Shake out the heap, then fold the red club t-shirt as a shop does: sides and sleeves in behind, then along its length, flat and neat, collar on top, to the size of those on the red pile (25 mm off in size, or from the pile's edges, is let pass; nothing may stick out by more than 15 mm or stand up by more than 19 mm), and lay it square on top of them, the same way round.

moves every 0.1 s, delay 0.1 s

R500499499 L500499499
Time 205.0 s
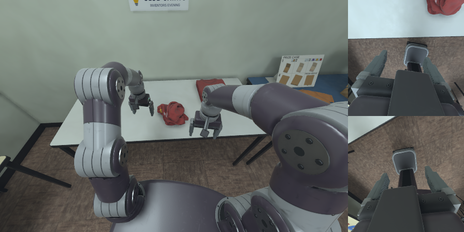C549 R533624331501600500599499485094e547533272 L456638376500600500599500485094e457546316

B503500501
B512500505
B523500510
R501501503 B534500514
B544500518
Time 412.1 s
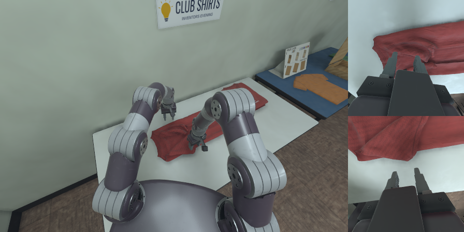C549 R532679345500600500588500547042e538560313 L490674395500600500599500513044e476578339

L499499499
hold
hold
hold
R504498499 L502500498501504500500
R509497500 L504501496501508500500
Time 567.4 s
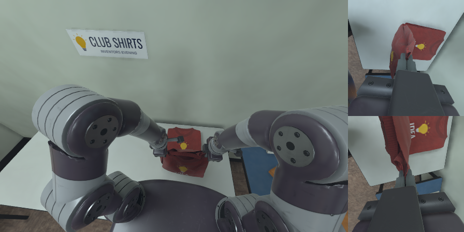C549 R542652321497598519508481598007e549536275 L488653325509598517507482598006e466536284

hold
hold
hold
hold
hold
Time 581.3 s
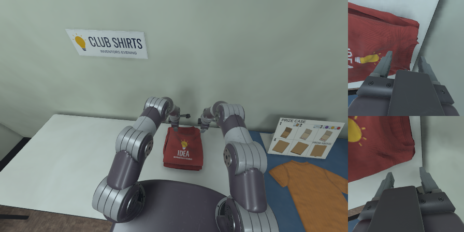C549 R554696390500597522510478597076e552587330 L506696394508597521509478597076e484588338

R507483471494500499504 L512482471494500501505
R506486476494500499500 L511485476495500501500
R504488481495500500500 L508488481495500501500
R502493488 L505493489
hold
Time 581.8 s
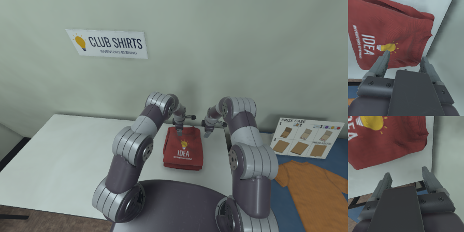C549 R557689379500599515510486598080e553578326 L511689383506599513510487599081e488580334

hold
hold
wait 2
R499499499
R499499500 L499500499
hold
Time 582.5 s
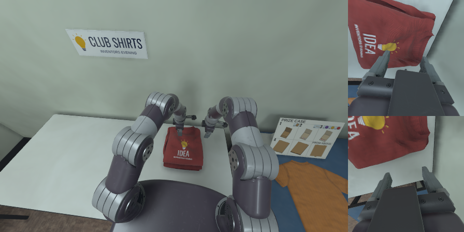C549 R556689378500599514510486598080e553578326 L511689383506599513510487599081e488580334

hold
hold
R500500486498500500500 L500500486499500501500
R501501473497500500500 L500500473497500502500
R501501468496500500500 L500500468497500502500
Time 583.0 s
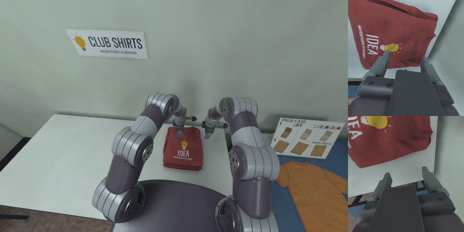C549 R557690373500599512510488599080e554576324 L511690377505599511510489599081e489578331

R501501467496500500500 L499501467497500502500
R500501468496500500500 L500501469496500501500
R500502471496500500500 L500501471496500501500
R500501482 L500500483498500501500
L499500493
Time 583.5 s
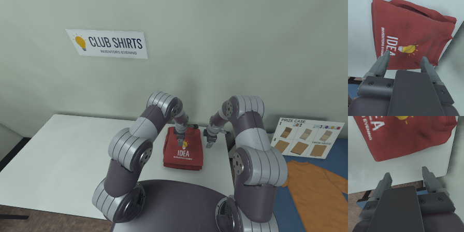C549 R557691359500600506510494599080e554572322 L511691363503600505510494599081e491575328

L499499499
hold
hold
hold
R493508495499500500482 L497508503499500500482
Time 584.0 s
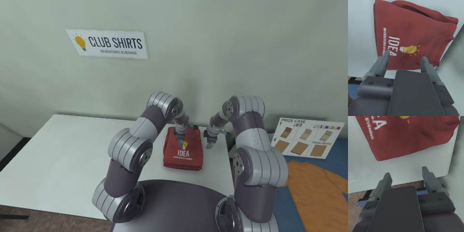C549 R557691358500600505510495599080e554572322 L511691363502600505510495599081e491575327

R487518491498500500462 L495518507499500500461
R483526488498500500500 L494526511499500500500
R480529486498500500487 L493530512499500501487
R479531484498500500500 L493531511499500501500
R479531483498500500495 L494530510499500501496
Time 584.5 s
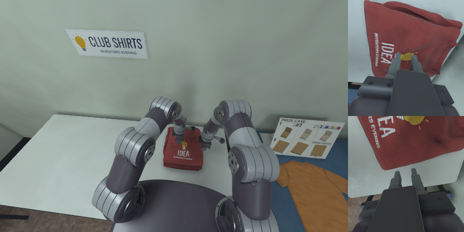C549 R548705352500600501510499599029e548582326 L508705369501600502510498599029e491588334

R482526485 L496526508499500501500
R487520487 L497521505499500501500
R493511492 L498511502
R497503497500500500500
hold
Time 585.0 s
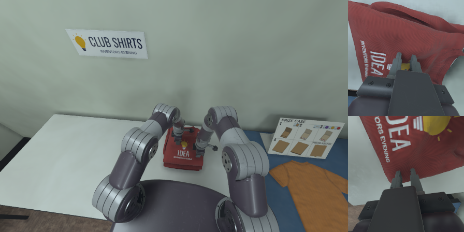C549 R542715347501600500510500599024e543590327 L507714372500600500510500599025e491598337

L500499499
hold
hold
R500499500
L500500500
R500499500
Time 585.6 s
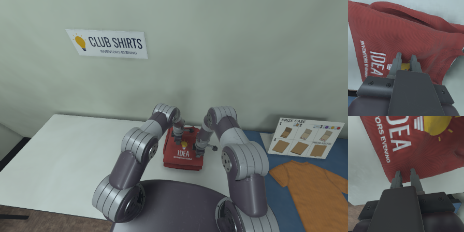C549 R542714347500600500510500599024e543590327 L507714372500600500510500599025e491598338

hold
hold
R500499499
R500500499 L500500499
R500503499 L500502499
R500505499 L500504499
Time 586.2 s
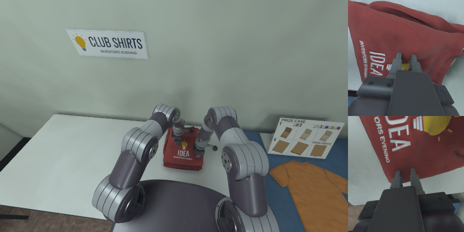C549 R542715348500600500510500599024e543591328 L507715372500600500510500599025e491599338

R500505499 L500505499
R500504499 L500505499
R500505499 L499505499
R499505499 L499504499
R499504499 L500504499
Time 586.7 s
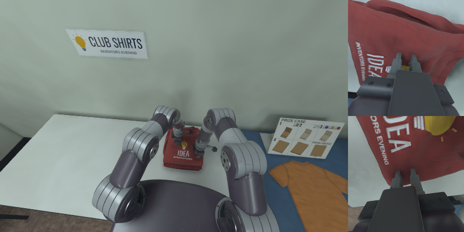C549 R542718347500600500510500599024e543594328 L507718372500600500510500599025e491602338

R500504499 L500505499
R500505499 L500505499
R500505499 L500505499
R500505500 L500505499
R500505499 L499505499
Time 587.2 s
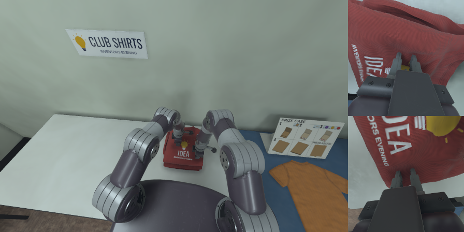C549 R542721348500600500510500599024e543597329 L507721372500600500510500599025e491605338

R500505499 L499504499
R499504499 L500504499
R499504499 L500505499
R500505499 L500505499
R500505499 L499505499
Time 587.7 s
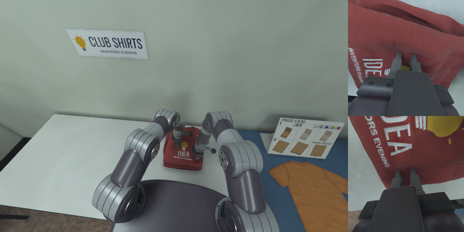C549 R542724347500600500510500599024e543599330 L507724372500600500510500599025e491608339

R500505500 L500505500
R500505500 L500505500
R500505499 L500506499
R500505499 L499506499
R500505499 L499505499
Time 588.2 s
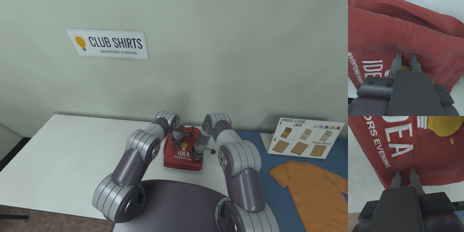C549 R542727348500600500510500599024e543602330 L507727372500600500510500599025e491611339

R500506499 L500505499
R500505499 L500505499
hold
hold
hold
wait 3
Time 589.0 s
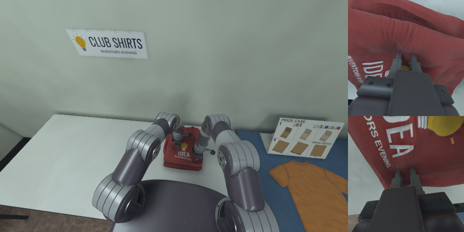C549 R542729348500600500510500599024e543604330 L507729372500600500510500599025e491612339

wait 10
R500491499500500500508 L500492499500500500508
R501481500501500500520 L500482500500500500519
R502474501 L500474500
R503469501501500500516 L501469500500500499516
R505464503 L502463501
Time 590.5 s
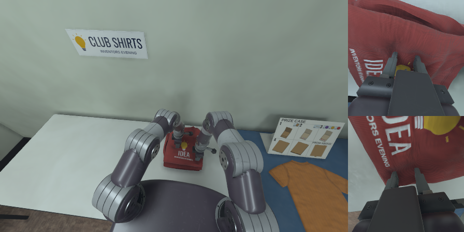C549 R543721348500600501510499599058e544594328 L507721372500600500510500599057e491602338

R507461504500500500514 L502460501501500500515
R510459506501500500500 L504460503502501500500
R514461508501500500510 L507462505502501499510
R515467509 L508466506502500499500
R515472509500500500506 L508471506501499499506
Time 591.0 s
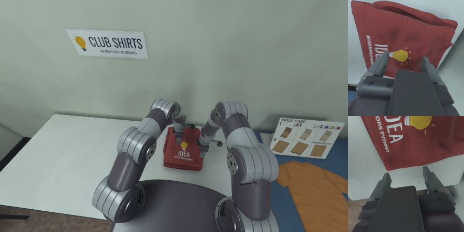C549 R548700352500600503510497599084e549576323 L510700375502600504511496599084e490586334

R514478507 L507478505501500499500
R512483506501500500500 L505483504501500499500
R507490503 L503490502501500499500
hold
hold
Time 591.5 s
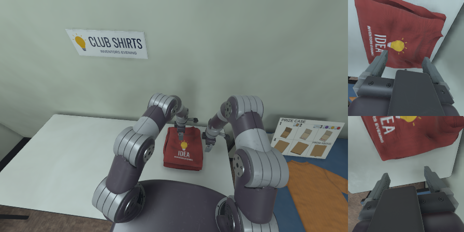C549 R554691355500600504510496599090e552571321 L512691377504600506510494599090e490581333

hold
hold
R499499499
hold
R499499499
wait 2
R498500489500500499500 L498500488500500501500
R498501480 L497500476
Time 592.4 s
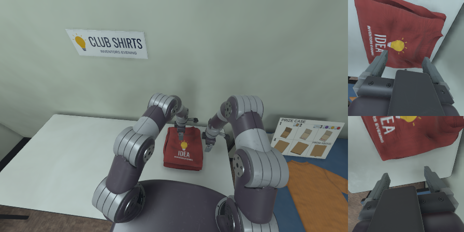C549 R554691354500600504510496599090e552571320 L512691376503600506510494599090e490580332

R498500476 L497500472499500501500
R497500476 L496500472
R497501477 L496500473499500501500
R498501479 L497501475498500501500
R499501486 L498501485
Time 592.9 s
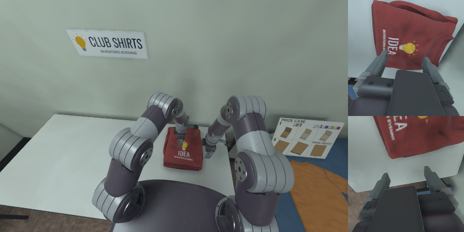C549 R553692342501600504510496599090e551568317 L511692362501600504511496599090e492575327

R499500495 L499499494
hold
hold
R495502499499500500477 L501502505501500499481
R491505500498500500460 L503505510503500498460
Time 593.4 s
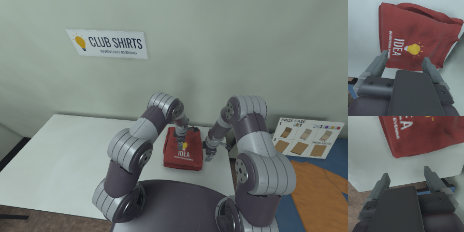C549 R552692340500600503510497599090e550568317 L511692360501600503511497599090e492575327

R487508501498500500460 L504509514504499497462
R483511501498500500460 L505511519505499497478
R479515502499500500468 L506515523504500498500
R475518502499500501500 L508518527503500498500
R475519502 L509520529
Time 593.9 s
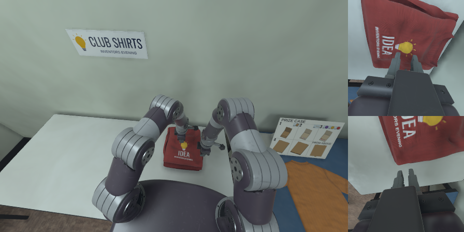C549 R543699341501600500510500599016e543576321 L514699370505599510510490599030e492585332

R475521502 L509521528
R477523502 L508523526
R479526501 L507526523
R483529500 L506529518
R487531500 L504532514
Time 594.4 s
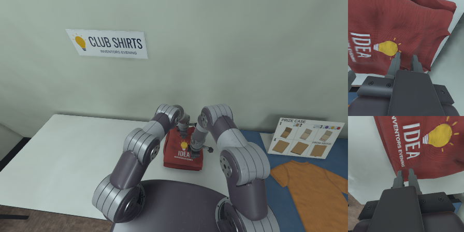C549 R531713342500600499510501599016e534589325 L518712385506599510509489599030e494605338

R492529499 L502530509
R495527497 L501527505
R497522496 L499522502
R499517496 L499517500
R500510497 L499509500501500500500
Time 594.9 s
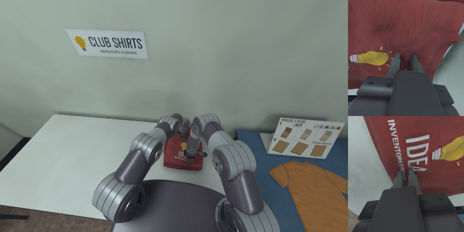C549 R528727342500600499510501599016e531602327 L519727389506599510509489599030e493622339

R500503498
hold
hold
hold
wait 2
R500492499 L500493499
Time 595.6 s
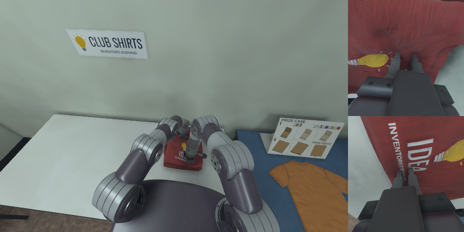C549 R528729342500600500510500599016e531603327 L519729389506599511510489599030e493623339

R500484500 L499485499
R501479502 L498478498
R502476505500500500510 L497476498500501501504
R504477514 L493477497498501502500
R507481523500500499511 L488481496495500503505
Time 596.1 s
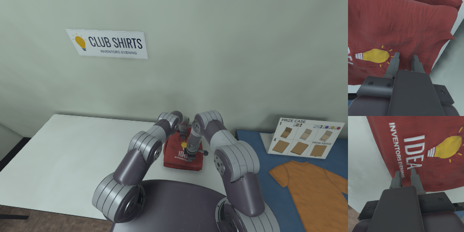C549 R529718345500600500510500599026e533594326 L517718389505599510511489599034e493611339

R509487530 L485487495494500503500
R510493531500500500503 L484493495494500503500
R510496533 L484497495495500503500
R510499533 L484499496497500502500
R510502532 L484501495
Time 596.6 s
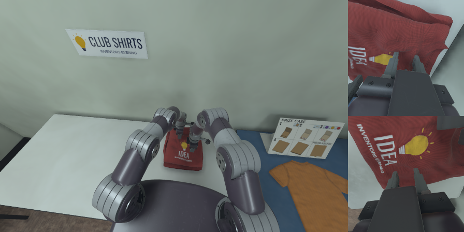C549 R534715362500600499510501599040e538596330 L508715386500600501511499599039e489608341

R510505531 L484504495
R509510530 L483510495
R508515525 L483515496
R505519516 L486520496
R502522507 L490523498
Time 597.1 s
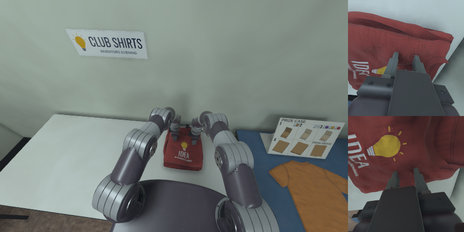C549 R539722377500600499510501599040e542610333 L500722384500600500511500599039e485611342

R501521501 L495520500500500500500
R500517499 L497516499
R500509499 L498509498
L499503499
hold
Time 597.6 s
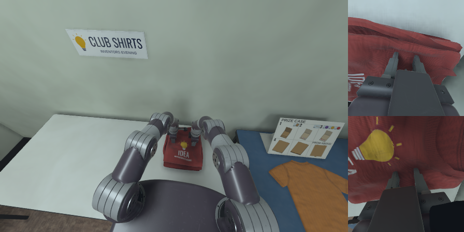C549 R539729378500600500510500599040e543617334 L498729385500600500511500599039e484618343

hold
hold
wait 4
R500492500 L500492498
R500484500 L499484498
R500478500 L499477497
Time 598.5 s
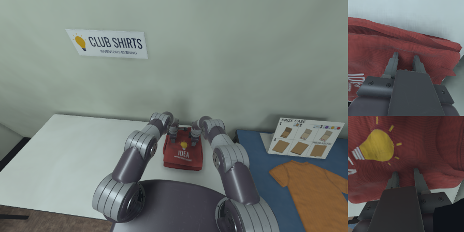C549 R539727378500600500510500599040e542614333 L498727384500600500511500599039e484614342

R501474502501500500490 L499473494499499501497
R505475508506500500500 L499474487
R508480514511500501486 L498480478
R511488519511500501500 L497488471500500500500
R513496522508500500500 L496496466
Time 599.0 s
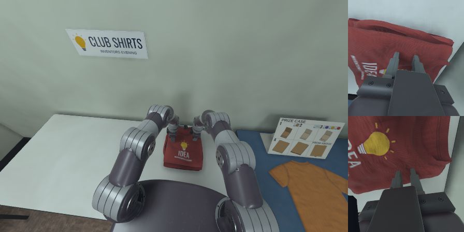C549 R542715383499599511510489599024e545603333 L498716378500600500510500600036e484599340

R512507523505500500500 L495507466e504493496
R509516520 L495517471e504503501
R506523513 L495522480
R503524506 L495524488
R501522502 L496522494
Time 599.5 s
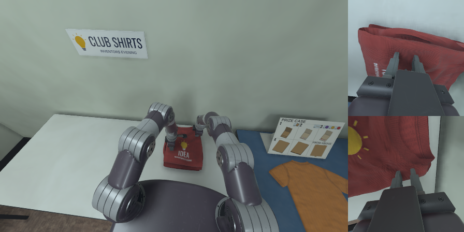C549 R547723393499599516511484598024e548617334 L495723363500600500510500600036e486601339

R500517500 L497517497
R499509499 L498510498
hold
hold
hold
